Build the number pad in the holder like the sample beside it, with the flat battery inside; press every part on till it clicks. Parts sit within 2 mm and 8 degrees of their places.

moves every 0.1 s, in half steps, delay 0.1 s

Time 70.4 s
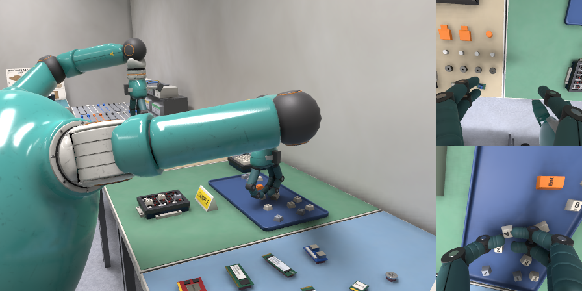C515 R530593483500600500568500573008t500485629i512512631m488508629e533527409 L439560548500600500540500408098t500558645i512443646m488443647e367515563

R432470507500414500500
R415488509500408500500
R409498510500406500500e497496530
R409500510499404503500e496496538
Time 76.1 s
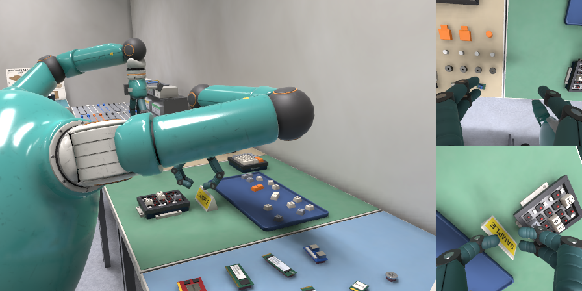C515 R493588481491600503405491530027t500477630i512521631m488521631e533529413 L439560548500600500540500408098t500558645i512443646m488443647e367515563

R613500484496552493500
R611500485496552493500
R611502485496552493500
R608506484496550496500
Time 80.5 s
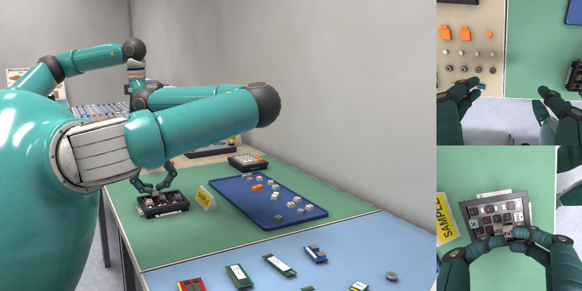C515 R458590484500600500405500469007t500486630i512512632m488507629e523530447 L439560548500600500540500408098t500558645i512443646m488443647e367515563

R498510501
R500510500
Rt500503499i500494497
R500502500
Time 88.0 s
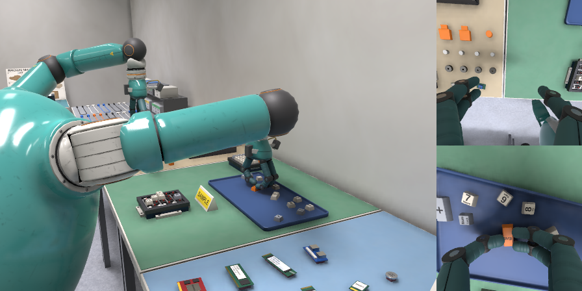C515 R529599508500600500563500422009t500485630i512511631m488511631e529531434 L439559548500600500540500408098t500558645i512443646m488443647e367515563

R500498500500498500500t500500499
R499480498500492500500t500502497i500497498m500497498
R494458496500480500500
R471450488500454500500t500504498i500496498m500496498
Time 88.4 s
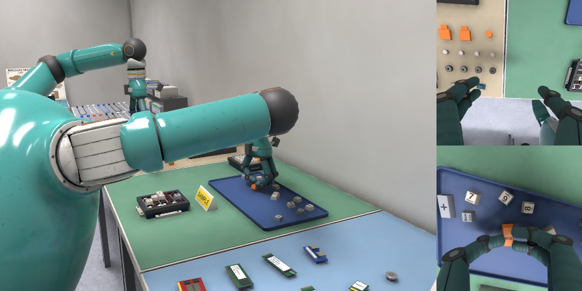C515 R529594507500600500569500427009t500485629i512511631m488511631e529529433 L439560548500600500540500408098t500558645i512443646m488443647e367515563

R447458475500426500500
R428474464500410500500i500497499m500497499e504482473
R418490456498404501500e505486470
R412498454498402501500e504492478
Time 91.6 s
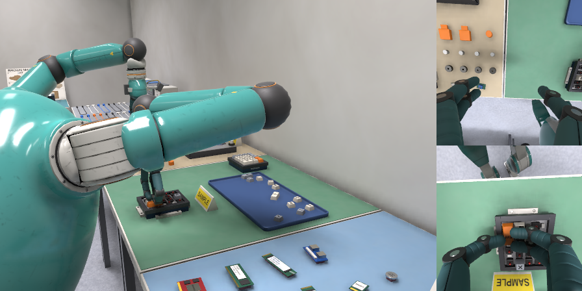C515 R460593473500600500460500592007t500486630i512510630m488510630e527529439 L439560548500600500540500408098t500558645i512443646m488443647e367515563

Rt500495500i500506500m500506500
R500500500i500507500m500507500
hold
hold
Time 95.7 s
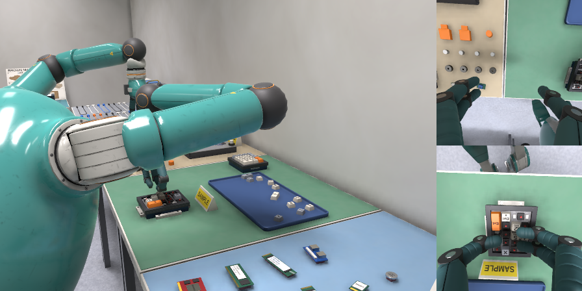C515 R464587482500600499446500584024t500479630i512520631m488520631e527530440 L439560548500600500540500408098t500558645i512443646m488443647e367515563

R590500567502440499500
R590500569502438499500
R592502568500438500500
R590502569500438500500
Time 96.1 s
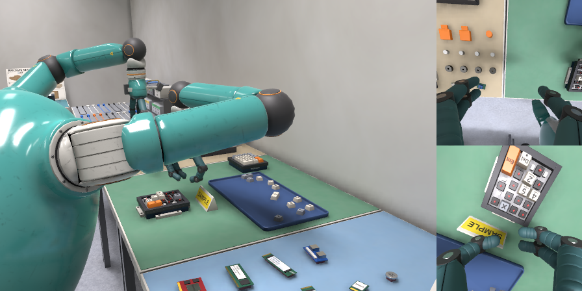C515 R484587497500600500415500553027t500478630i512521631m488521631e528533437 L439559548500600500540500408098t500558645i512443646m488443647e367515563

R590502569500436500500e496506513
R590502569502436499500e491504522
R590502569502438499500e487506531
R590502569502438499500e481504538
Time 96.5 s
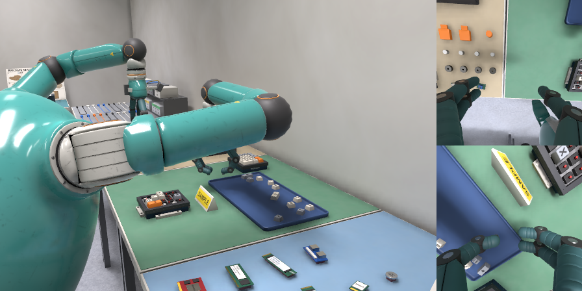C515 R505588512500600499400500509027t500478630i512521631m488521631e526535442 L439559548500600500540500408098t500558645i512443646m488443647e367515563

R588508568502438499500e475506548
R581514563502442499500
R553530543502454499500
R527538522502468499500
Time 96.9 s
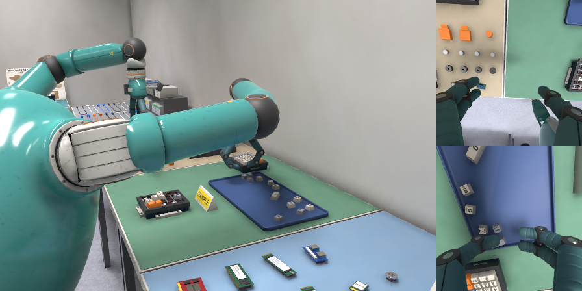C515 R523590525499600499406499466027t500478630i512521631m488521631e521538452 L439560548500600500540500408098t500558645i512443646m488443647e367515563

R509526509501482497500
hold
hold
R500500500502500499500
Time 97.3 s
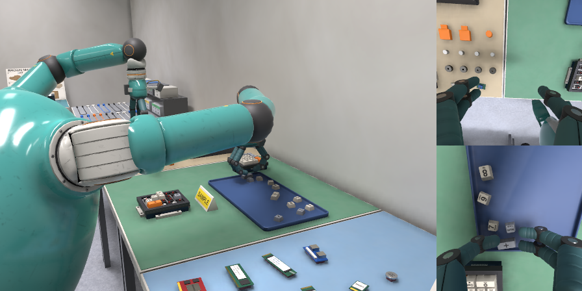C515 R525595527500600499410500456027t500478630i512521631m488521631e520539453 L439560548500600500540500408098t500558645i512443646m488443647e367515563

hold
hold
R497512499500498500500t500506500i500496500m500496500
R495524498i500495500m500495500
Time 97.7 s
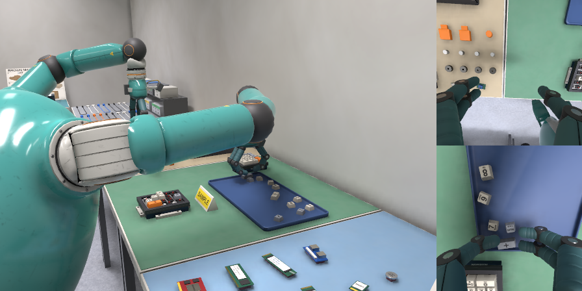C515 R525595527501600500410501455026t500478630i512521631m488521631e520540453 L439560548500600500540500408098t500558645i512443646m488443647e367515563

R497522499i500495500m500495500
R500514500t500503500i500495500m500495500
Rt500502500i500495500m500495500
Rt500502500i500495500m500495500
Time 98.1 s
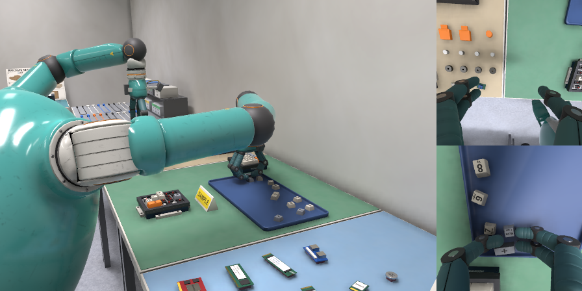C515 R525599527501600500411501455014t500484630i512515631m488515631e520542452 L439560548500600500540500408098t500558645i512443646m488443647e367515563

Rt500503500i500495500m500495500
Rt500504500m500497500
Rt500500499i500499500m500500499
R500498500t500501498i500498498m500499499
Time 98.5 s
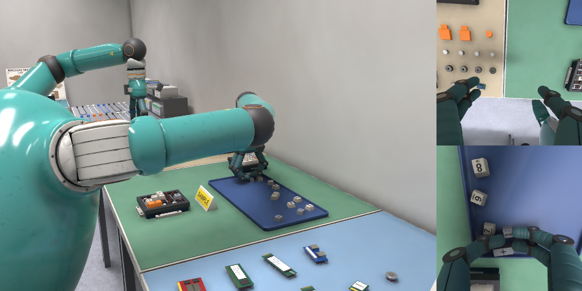C515 R524599527501600500411501455008t500486630i512512631m488510631e520542452 L439559548500600500540500408098t500558645i512443646m488443647e367515563

R497480499500506500500t500502498i500497498
R493458495500516500500
R470448481500538500500t500503498i500496498m500498499
R445452465500560500500e518470469
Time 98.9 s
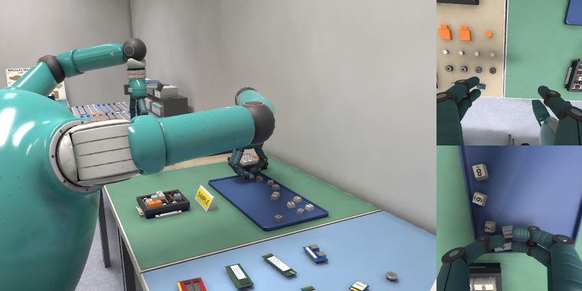C515 R523593526501600500407501464008t500485629i512512631m488510630e522538451 L439560548500600500540500408098t500558645i512443646m488443647e367515563

R427472452500574500500e521478462
R413490443498580501500m500499500e520490463
R407500439498584501500t500503499e515492468
R407500439500584500500
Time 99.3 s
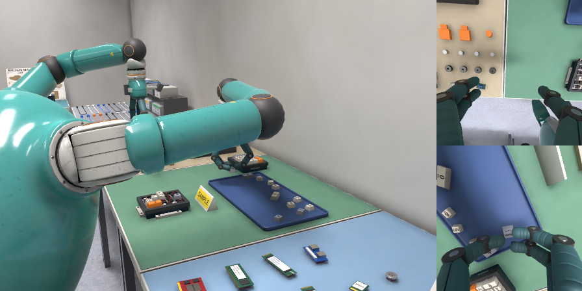C515 R506588515501600500402501518008t500485629i512512631m488508629e526534442 L439559548500600500540500408098t500558645i512443646m488443647e367515562

R406502438498586501500
R406502438499586503500
R407500439499584503500
R410502442498582501500e496488506
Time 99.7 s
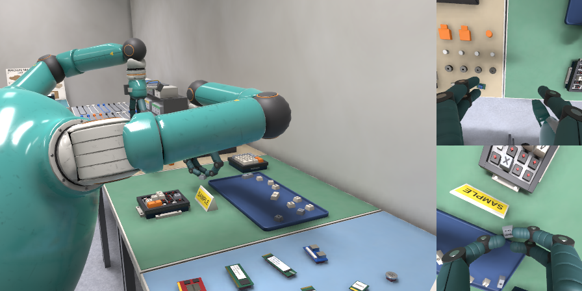C515 R486588501500600500432500573007t500486630i512512631m488508629e527534440 L439560548500600500540500408098t500558645i512443646m488443647e367515563

R428508455500566500500e496490509
R451512469500546500500e497500508
R477508485498526501500e498500505
R493504495
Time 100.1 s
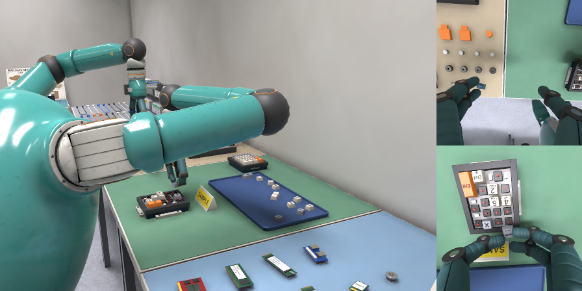C515 R472590493501600500469500595007t500486630i512512631m488508629e526532441 L439560548500600500540500408098t500558645i512443646m488443647e367515563

hold
hold
R497506504
R496510506500498500500
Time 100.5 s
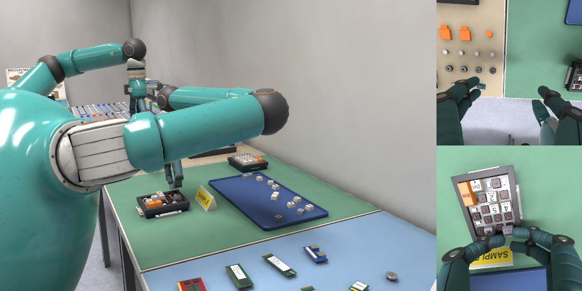C515 R471590492500600499471501596007t500486630i512512631m488508629e526532442 L439559548500600500540500408098t500558645i512443646m488443647e367515563

R497512504
R501510502
R500506500
R500502500
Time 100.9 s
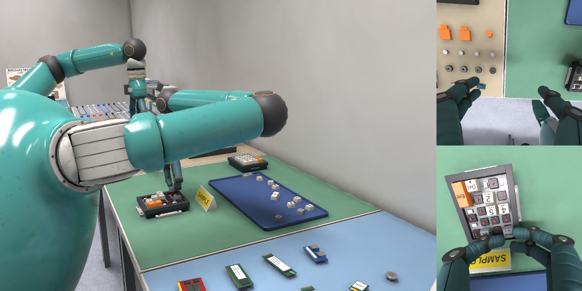C515 R471592493500600499470501595007t500486630i512512631m488508629e526534443 L439560548500600500540500408098t500558645i512443646m488443647e367515563

hold
hold
R500502500t500502499i500497499
Rt500501500i500499500
R500502500t500498500i500502500m500502500
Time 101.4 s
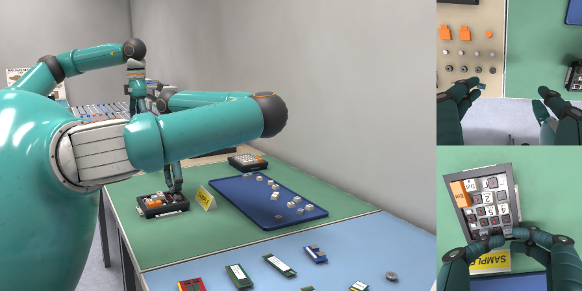C515 R471593493500600499470501595007t500486630i512512631m488508629e526534443 L439560548500600500540500408098t500558645i512443646m488443647e367515563

Rt500497500i500503500m500503500
Rt500495500i500505500m500506500
Rm500507501
Rt500498500m500506501
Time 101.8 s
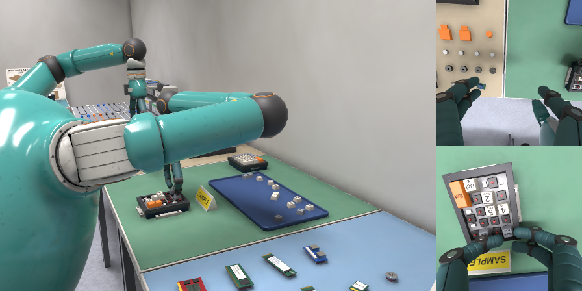C515 R471593493500600499470501595016t500481630i512516631m488513629e526534443 L439560548500600500540500408098t500558645i512443646m488443647e367515563

Rm500504501
R500500500501498502500
R497494504508498503500
R494488505513500504500
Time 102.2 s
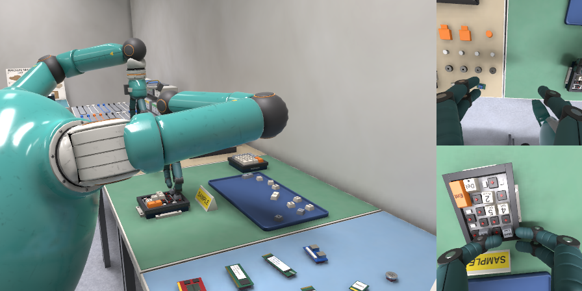C515 R471592493499600502469498595019t500481630i512517631m488517630e526534442 L439560548500600500540500408098t500558645i512443646m488443647e367515563

R487492511519500506500t500501500
R484500517521500507500
R489514514513500504500
R495524507
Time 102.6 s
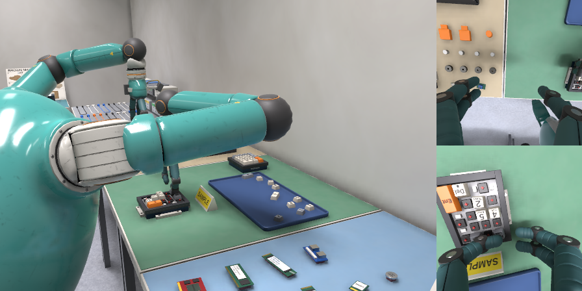C515 R468592497495599515470485594018t500482629i512517631m488517630e528536439 L439559548500600500540500408098t500558645i512443646m488443647e367515563

R497526504i500500499m500501500
R499528503
R499526503501500502500t500497504
Rt500496506
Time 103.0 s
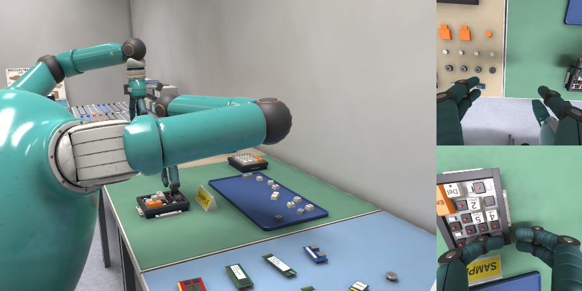C515 R468594496495599514470485594016t500484624i512517630m488517630e527537440 L439559548500600500540500408098t500558645i512443646m488443647e367515562

Rt500495507
Rt500494508
R500520504t500490509i500504500m500504500
R504498500t500488510
R519476493500496500500t500487510
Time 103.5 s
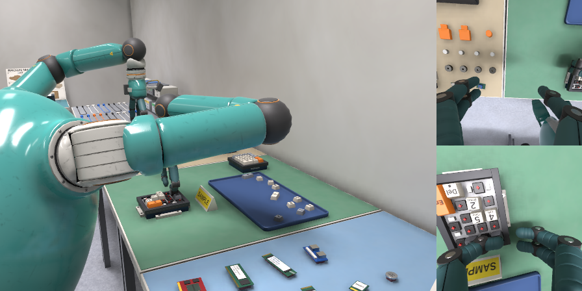C515 R468593497495599514470485594021t500481628i512520630m488520630e527536439 L439560548500600500540500408098t500558645i512443646m488443647e367515563

R553472471497490499500t500488508
R582476454497486499500t500497501
R597486444495482498500t500504496e526484395
R599496444495482498500t500506495e517484395
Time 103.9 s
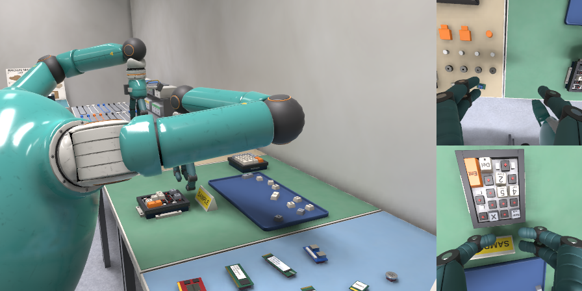C515 R484588488495599511460488591032t500472633i512521630m488521630e532533423 L439559548500600500540500408098t500558645i512443646m488443647e367515563

R600500445495484498500t500505496e509488402
R600500445494482496500e502488410
R600500445494482496500
R599500444494482496500
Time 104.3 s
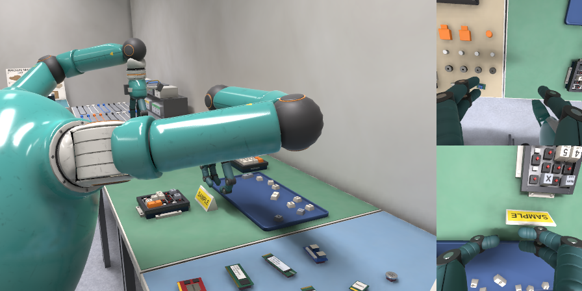C515 R506588476496600506448492585027t500477630i512521630m488521630e533530401 L439560548500600500540500408098t500558645i512443646m488443647e367515563

R600500445494482496500
R600502445494482496500
R598506446496484496500
R589514451496484496500
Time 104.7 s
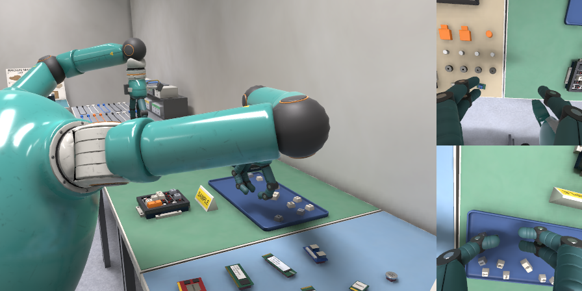C515 R528589463497600502438497578027t500477629i512521630m488521630e531529388 L439559548500600500540500408098t500558645i512443646m488443647e367515563

R561530465496486496500
R529540483496490496500
R511528495
hold
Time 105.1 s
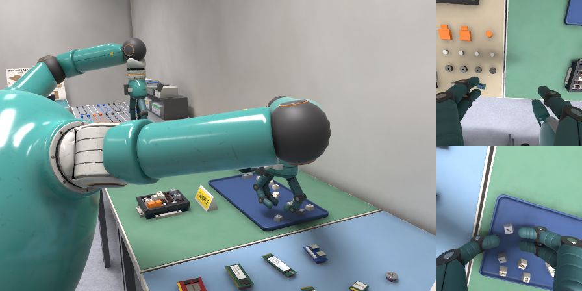C515 R537595458500600499432501573027t500477629i512521630m488521630e530530385 L439560548500600500540500408098t500558645i512443646m488443647e367515563

hold
hold
hold
R502512504t500503500i500496500m500496500
R505522506t500504500i500495500m500495500e503500510
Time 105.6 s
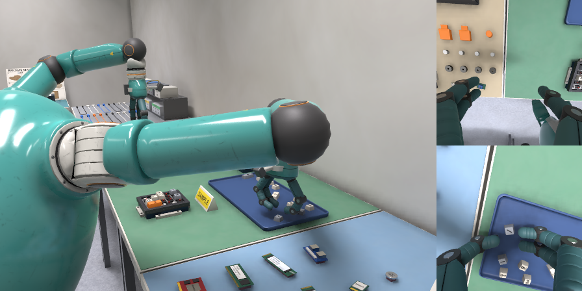C515 R537595459500600499432501573027t500477629i512521630m488521630e531531385 L439560548500600500540500408098t500558645i512443646m488443647e367515563

R504522504t500504500
R501512502t500504500i500495500m500495500
R500506500t500503500i500495500m500495500
Rt500503500i500495500m500495500
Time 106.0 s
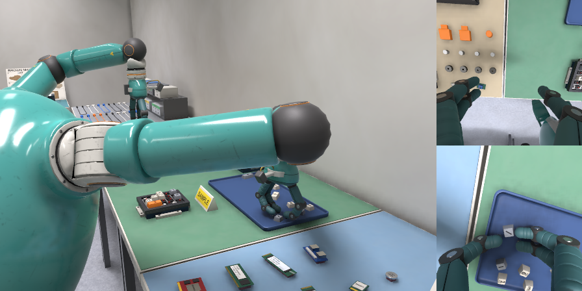C515 R538599459500600499432501573016t500482630i512515630m488516630e531531386 L439560548500600500540500408098t500558645i512443646m488443647e367515563

Rt500504500i500495500m500495500
Rt500504500i500497500
Rt500504500
R498496501500498500500t500501499i500498499
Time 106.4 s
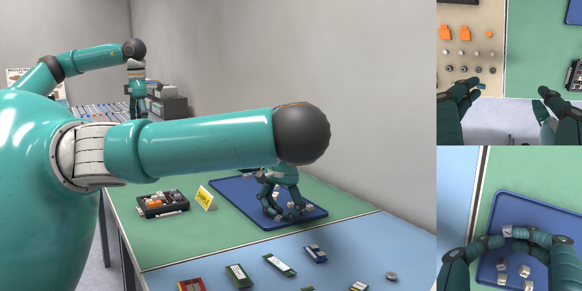C515 R538599459500600499432501573009t500485630i512512631m488510630e531531386 L439560548500600500540500408098t500558645i512443646m488443647e367515563

R495472503500492500500t500502497i500497498m500499499
R483448506500484500500
R451448522501470502500t500504498i500495498m500498499
R414462539501456502500
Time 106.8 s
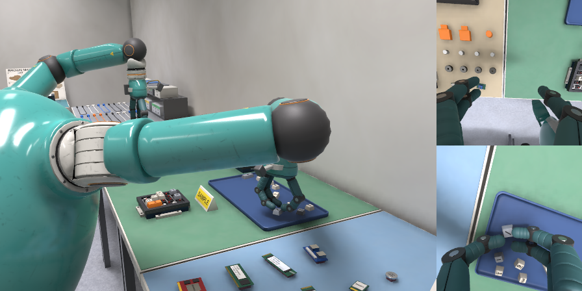C515 R535592460500600499426501567008t500485629i512512631m488509630e531529387 L439559548500600500540500408098t500558645i512443646m488443647e367515563

R395480548500450500500t500503499
R391494550500450500500i500494497m500499500
R389502551500450500500e511512584
R387500552500448500500e507510595
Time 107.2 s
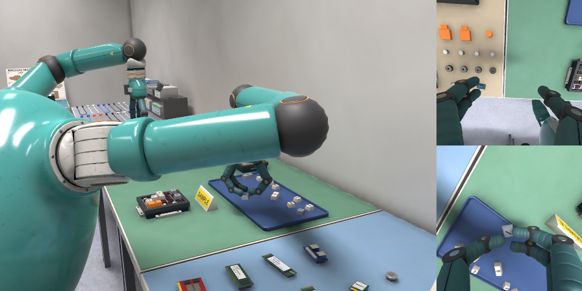C515 R512588471500600499406501535007t500486630i512512632m488508629e534531402 L439560548500600500540500408098t500558645i512443646m488443647e367515563

R389500551501448502500e498510604
R388502549501450502500e490514610
R391500550500450500500e483512614
R395500548500452500500e475510611
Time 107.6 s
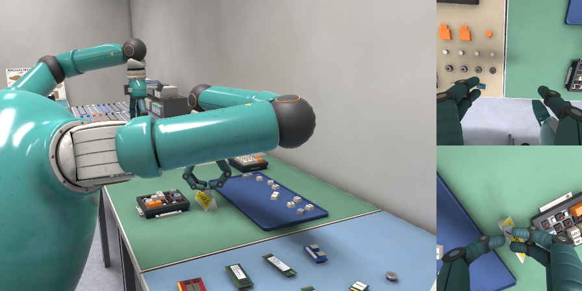C515 R487588482501600500400501496007t500486630i512512631m488508629e532533427 L439559548500600500540500408098t500558645i512443646m488443647e367515563

R418508537499462503500e471506589
R444512526501474502500e478508558
R471510514501486502500
hold
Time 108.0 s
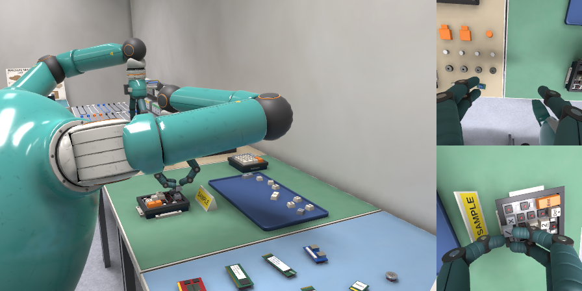C515 R471590490501600500404501471007t500486630i512512631m488508629e527535441 L439560548500600500540500408098t500558645i512443646m488443647e367515563

hold
hold
R499506498
R497510499
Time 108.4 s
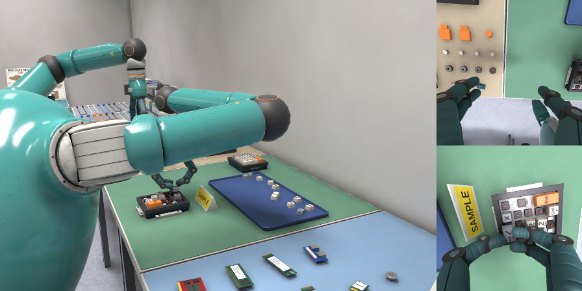C515 R471590490500600500405500470007t500486630i512512631m488508629e527536441 L439560548500600500540500408098t500558645i512443646m488443647e367515563

R498512501500498500500
R500510500
R500506500
hold
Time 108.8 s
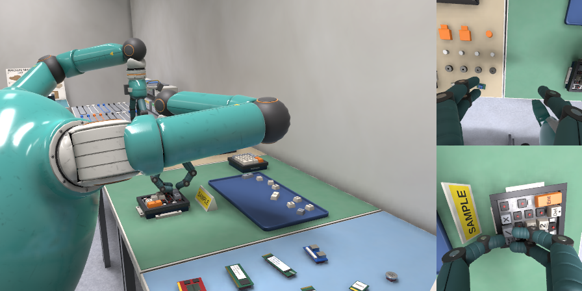C515 R470592490500600500405500469007t500486630i512512631m488508629e527537441 L439560548500600500540500408098t500558645i512443646m488443647e367515563

hold
R500502500t500501500i500497498
R499504498500498500500t500499500i500499500
Rt500498500i500502500m500502500
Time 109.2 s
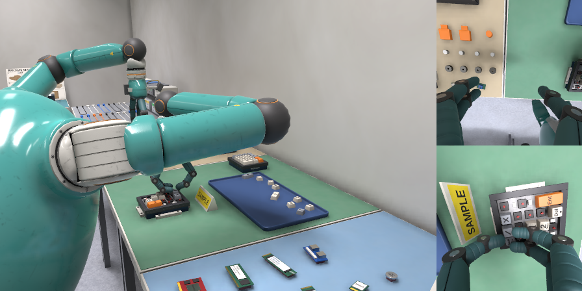C515 R470593490500600500405500469007t500485630i512512631m488508629e527537441 L439560548500600500540500408098t500558645i512443646m488443647e367515563

Rt500497499i500504500m500503500
Rt500495500i500507500m500508501
Rt500497500m500508501
Rt500499500i500503500
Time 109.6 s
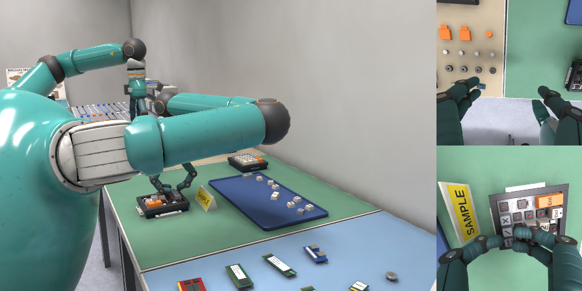C515 R470593489500600500405500468017t500481630i512517631m488514630e527537441 L439560548500600500540500408098t500558645i512443646m488443647e367515563

Ri500501499
R499494498498500505500
R495490494496500513500m500501500
R488492486495500521500
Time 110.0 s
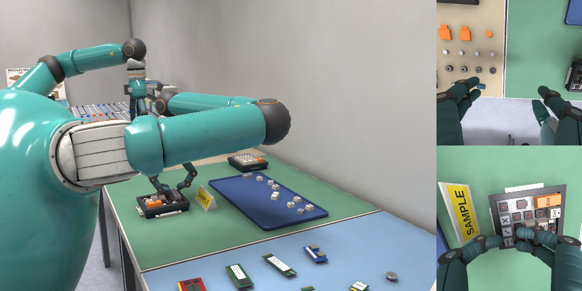C515 R470592489495600498405495468019t500481629i512518630m488517630e527537440 L439560548500600500540500408098t500558645i512443646m488443647e367515563

R484500481493500521500
R487512488494500514500
R493524495
R496528497
